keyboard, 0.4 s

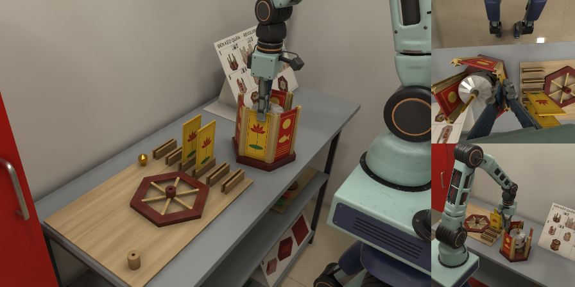R 148 503 922, 1 100 0, -40 0 -91, 4. Base. Camera 1501, 2 55 84, 100 -4 0

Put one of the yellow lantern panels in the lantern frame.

> w1 z14
